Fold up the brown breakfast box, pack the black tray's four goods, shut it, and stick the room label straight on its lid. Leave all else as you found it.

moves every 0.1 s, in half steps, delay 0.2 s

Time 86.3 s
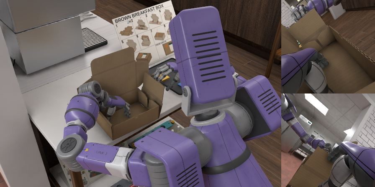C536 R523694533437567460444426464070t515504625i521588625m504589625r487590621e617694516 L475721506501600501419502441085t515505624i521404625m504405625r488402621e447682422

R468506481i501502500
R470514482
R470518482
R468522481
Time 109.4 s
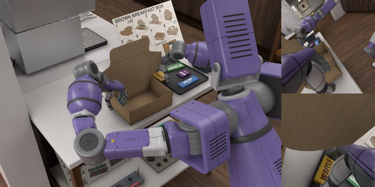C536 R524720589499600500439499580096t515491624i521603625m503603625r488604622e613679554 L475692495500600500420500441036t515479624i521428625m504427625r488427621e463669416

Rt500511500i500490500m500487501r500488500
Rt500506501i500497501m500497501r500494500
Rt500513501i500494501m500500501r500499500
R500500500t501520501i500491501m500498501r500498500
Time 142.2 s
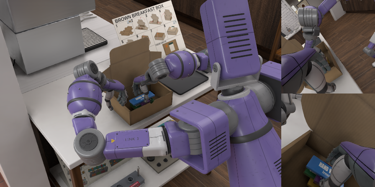C536 R499709531500600500440500580050t515515625i521579625m504579625r487580622e581672546 L475692495500600500420500441036t515479624i521428625m504427625r488427621e463669416

R517416493510500507500t500506500i500495500m500492500r500495500e503452505
R523408499514500510500t500506500i500495500m500495500r500495500e516444511
R528404504516500511500t500505500i500495500m500495500r500494500e524426511
R525400506516500511500t500504500i500495500m500496500r500495500e529410509
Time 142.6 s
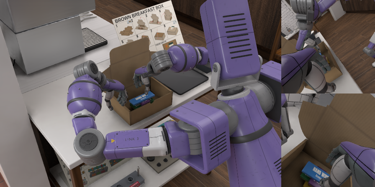C536 R501694530496600505441494580044t515518625i521576625m504576625r487577622e581664547 L475692495500600500420500441036t515479624i521428625m504427625r488427621e463669416

R512396508514500510500t500504500i500497500m500499500e525406499
R500396513512500508500t501518496i500490498m500495499e513424491
R492396519512500508500t500504499i500497500m500499500e506440487
R490396520512500508500t500497500i500501500e502450486 L503504503
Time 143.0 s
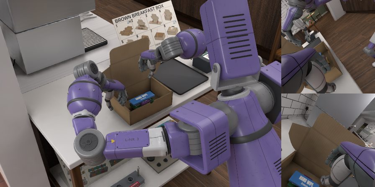C536 R505673532488598516442480579032t515523625i521570625m504570625r487571622e586647548 L475692495500600500420500441036t515479624i521428625m504427625r488427621e463669416

R490394518512500510500i500504501e503450484 L523516521
R489400522512500510500e503450482 L541528537
R472440544510500507500 L531536528
R453480565507500506500t500502500i500497500m500498500r500497500 L512532510
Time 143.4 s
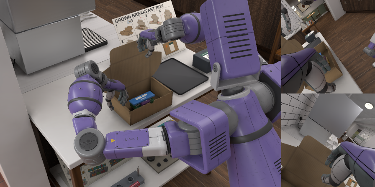C536 R503651536482595524443470577028t515526624i521568625m504569625r487570622e587635545 L477693497500600500420500441036t515479624i521428625m504427625r488427621e463669417

R449512566505500504500t500504500m500499500 L499528502
R459532553t501515497i500491498m500496499r500494500 L498522499
R476548530503500503500t500502500i500496500m500496500 L500518500
R493554510t500503499i500497499m500498499r500495500 L500514500
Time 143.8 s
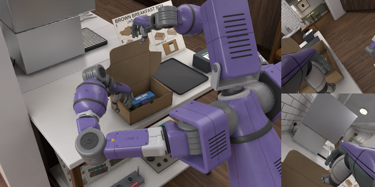C536 R496643547479593529444464575026t515527624i521567625m504568625r487568622e585634544 L481700501500600500420500441036t515479624i521428625m504427625r488427621e463672419

R500538500t501514495i499491497m500495498r500496500
Rt499500501i500497500m500496500r500495500
Ri500500502m500498502r500494500
Rt499489503i500507502m500498502r500494500 Li501498500
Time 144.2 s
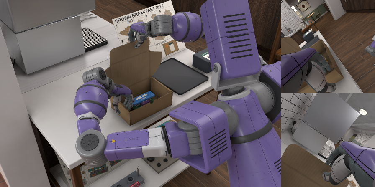C536 R493652551477593530445462574010t516536622i521560624m504564624r487562622e585640546 L481702501501600501420501441035t515479624i521429625m504428624r488427621e463673419

Rm500496500r500494500
Rm500494500r500494499 Lm499499502
Rm500495500 Lm499498502
Rm500495500
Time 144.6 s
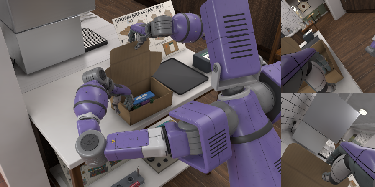C536 R493653551477593530445462574016t515530624i521563625m504560625r487555622e585640546 L481702501501600501420501441036t515479624i521428625m504428624r488427621e463673418

R498500501m500494500 Li499500500
Rt501514497i500492498m500497498r500503500 Li499501500m500497502
Rt503531488i500482494m500493495r500503500
Rt506542478i499475489m501490493r500501500
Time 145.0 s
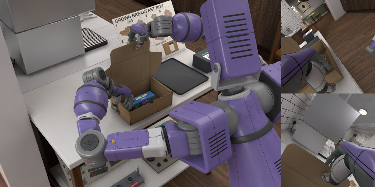C536 R493653551477593530445462574014t515529624i521564625m504553626r487551621e585640546 L481702501501600501420501441036t515479624i521427625m504429624r488427621e463673418

Rt505533481i499483492m501487493r502492496 Lm500497503
Rt505532482i498483492m501484492r502490496 Lm500496503
hold
R500500500
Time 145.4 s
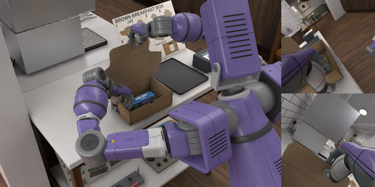C536 R493653551478593530445462574000t516541621i522554623m505553625r487555622e585640546 L481702501501600501420501441036t515479624i521428625m504429625r488427621e463673418

R503504497510502507500t505533481e508496502
R506510493523502515500 Lm499495502e499494496
R504518495530502524500
R500528500538502528500
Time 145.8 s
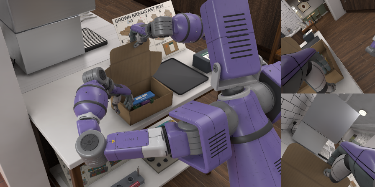C536 R493653551476591533445459573000t515541622i519553623m504552625r488553622e586640546 L481701501501600501420501441036t515479624i521428625m504429625r488427621e463673418

R497540503540500528500 L498512499498500501500
R497552503540500528500t505530483i501482491m501483490r501489495
R497562503538502528500t506532481m501486492r501492496e493548508 Lm500496502
R494570505536502527500e489550503 Lm501496502e500506500
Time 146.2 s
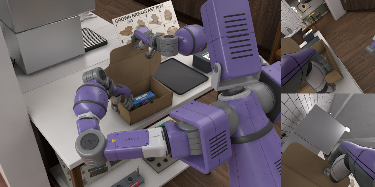C536 R493654551459573555456431558000t515543621i519555623m504553626r488555622e589644549 L481701500500600501420501440036t515479624i521428625m503428625r488427621e463672418

R494564507532502524500e484548499 L498510501
R497554503530502524500i502482491r501494497
R498544501523500520500 Li501500500
R497540503517500513500
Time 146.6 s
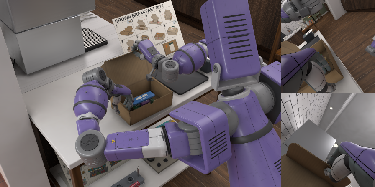C536 R493663551447546571472411536000t515542621i518554623m504554626r487554622e587653550 L481701501500600501420501440037t515479624i521428625m504427625r488427621e463672418

R495526503508500507500t506534479i501484492r501496498
hold
hold
hold
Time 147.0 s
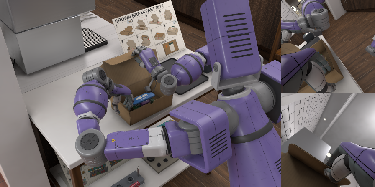C536 R492668552443529577483404523000t515542622i518553623m504554625r488554621e585659549 L481701501500600501420501440036t515479624i522428625m504428625r488427621e463672418

R501502498493502496500t503519492i502492497m500492497r500498499 Li499500500
R504492495488502492500t501500500i500499500m500499500r499500500
R507484490483500489500t500499500i499501500m500501500r500501500e506480502
R511478484481500486500i499502500m500502500r500502500e508474502
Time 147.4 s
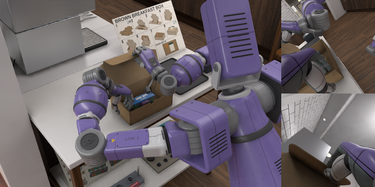C536 R493668551443530577482405524000t515541622i518554623m504554625r488554621e585659549 L481701501500600501420501440036t515479624i521428625m504428625r488427621e463672418

R514476481481500486500t500499499i499502500m500502500r500503500e510476503 Li500500501
R518474482483498489500t500500499m501500500r500501500e512472502
R541470496483492487500t500493500i500508500m501507499r500508500 Lm499496502
R568462510483486487500t500493501i501508501m500507499r500506500 L500506500t500503500i500497500m499493502r500497500
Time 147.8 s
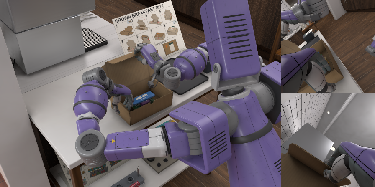C536 R495663548446544572474410535002t515539622i517556623m504557626r488557621e587654550 L481701501500600501420501440037t515479624i521428625m504427625r488427621e463672418

R590470535487480488500t500488502i502514502m500511499r500511500e641482532 L500484500498502501500t500508500i500490499m499486501r500492500e500502500
R597484554490476491500t500485502i501516502m500512500r500512500e673494522 L496460501503506503500t500513500i500483499m500479500r500487500e498486506
R594494562494472492500t500482501i501519501m500515500r500513501e684508505 L484458506519520506500i500487499m500491498
R584498554499470489500t500482501i502519501m500517500r500515501e667516485 L472476508535534508500i500495500m501500499
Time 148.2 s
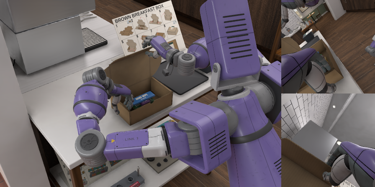C536 R508657549445556562462417542019t515531623i518565624m504565625r487564621e605649554 L481701500500600501419501441045t515482624i521424626m503420627r488424621e463672418

R554510537512464487500t500487500i503512500r500513500e630520476 L464490508541540510500i500501500
R523520521524458484500t500493500i502505500e590518477 L462492509543542511500m500503500
R507526512530456482500i501499500e565510480 L464494510543542511500
R505526512530454482500i500498500 L461492511545542511500
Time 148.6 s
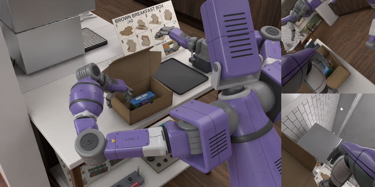C536 R524657559437561549447421531061t515510624i520588625m504584625r487583622e639651553 L476694503497597523409507460065t515492624i521412625m504412625r488414621e463671417

R507526512530454482500i500498500 L462494509545544511500
R505524512530454482500 L462492514543542511500
R505526512533452481500 L455492531535534508500
R505526512532452483500 L450486548527526508500
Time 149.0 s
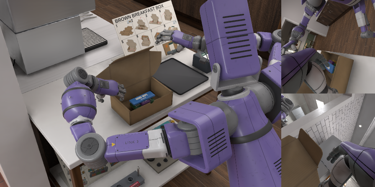C536 R526663561431559541433426494064t515508624i521587625m504586625r487586622e650652549 L468692506502585553401507493064t515493624i521413625m504414625r488413621e463675417

R505524512530454482500 L457484554515514505500
R505524512530456482500e472458502 L469486549
R505522510531454480500e468482509 L482492532
R505528510531454480500e462500516 L494496513
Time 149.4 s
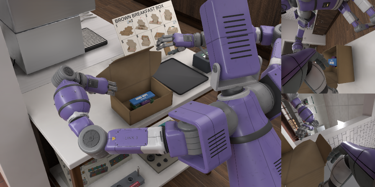C536 R527668563426560530433441454064t515508624i521586625m504586625r487586622e650643547 L459689515511573568401503514064t515493624i521413625m504414625r488413621e464675430

R505526510531454480500e457502517
R505524510531454480500e452496515
R503524509531456480500
R503524511531456480500
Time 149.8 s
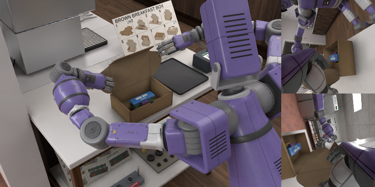C536 R528673565426564520448464423064t515508624i521586625m504586625r487586622e642642550 L457688519511573568401502513064t515493624i521413625m504414625r488413621e465673435

R501526511530456482500
R497530511525462485500
R486544512516478490500
R478552517
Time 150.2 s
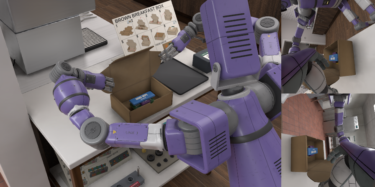C536 R529679568430571512474490404064t515508624i521586625m504586625r487586622e630639552 L457688519510573568401502513064t515493624i521413625m504414625r488413621e465673435

R484536510
R494512505
hold
hold
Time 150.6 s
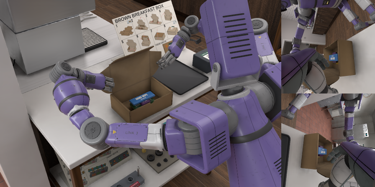C536 R526688570432573510483498401064t515508624i521586625m504586625r487586622e622642554 L457688519510573568401502513064t515493624i521413625m504414625r488413621e465673435

hold
hold
R493500502 L497500511499502502500
R483500501502500499500 L496500522
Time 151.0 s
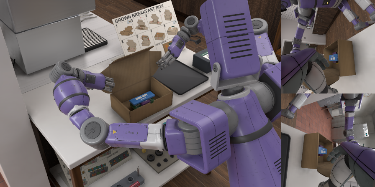C536 R526688570432573510483498401064t515508624i521586625m504586625r487586622e622642554 L457688519510573568401502513064t515493624i521413625m504414625r488413621e465673435

R473500494 L511500526
R470500483 L526500524
R470500476 L535500523
R475498480498502501500 L529498521501500498500
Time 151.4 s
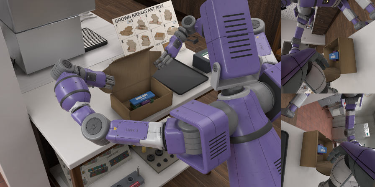C536 R522688570433573511483499401064t515508624i521586625m504586625r487586622e619642554 L458688523511573567401501514064t515493624i521413625m504414625r488413621e465672439

R483496489489510503500e498494499 L519496514499490489500e497502495
R492492493480520503500e515498498 L509494505497480480500
R497490495476528503500e527502500 L506492500497472476500
R499490496475530505500 L506490500497472474500
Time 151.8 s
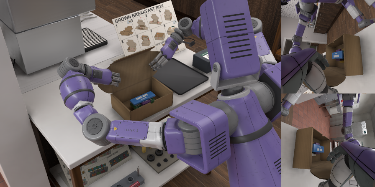C536 R517687566433573510478493403064t515508624i521586625m504586625r487586622e616641554 L463687527511573567401506509065t515493624i521413625m504414625r488413621e466674440

R499490496474530505500 L506490500495470474500
R500490492474530505500t500500501 L507490498496470472500
R503490490475530505500t501500501 L508490494497470474500t499499501
R505490489475532505500 L511492493499468477500t499498501r499500500
